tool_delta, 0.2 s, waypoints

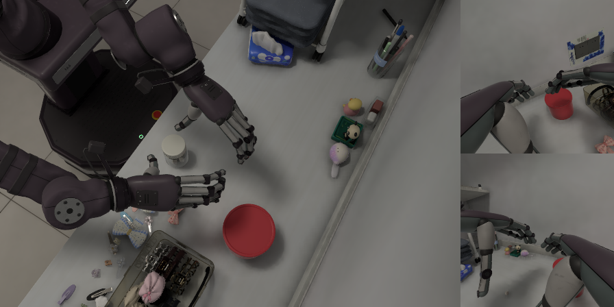R -77 731 269, 42 67 61, 91 -27 -33, 114, tips 15 -43 125, 21 127 129, 4 127 129, -12 128 124, -30 128 106. L -30 719 312, -2 94 -35, -85 17 50, 114, tips 15 39 128, 21 -124 131, 4 -125 130, -13 -124 127, -30 -124 109. Camera 913, 2 93 38, 100 -2 0

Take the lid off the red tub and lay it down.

R470550493481485495500t500500500i499500500m500499500r500500501l501500500 L484477511514518511500t500499501i500501502m500503502r500501501l501501501
